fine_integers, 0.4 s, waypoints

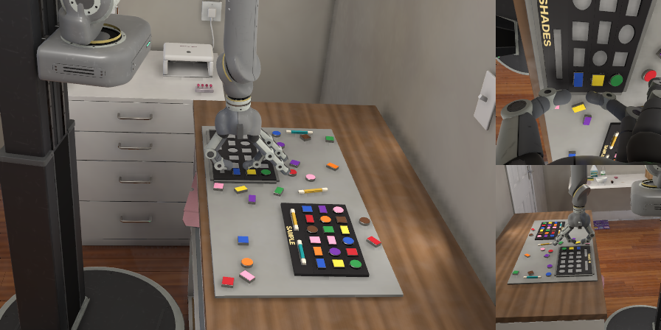R 420 -4 42, 6 1 -100, 98 19 6, 24, tips 0 -24 158, 30 122 160, 0 23 160, -30 119 162. Base. Camera 517 -1406 899, -4 86 -52, 99 10 8
42042,-408,4153,19719,23915,767,2388,0,-2434,15795,3034,12154,15953,0,2284,16026,-3034,11910,16200,0,0,0

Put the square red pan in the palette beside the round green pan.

43181,-16688,4600,20655,23070,677,2778,0,-2651,15818,3034,12454,15722,0,2478,16002,-3034,12410,15730,-2,0,2
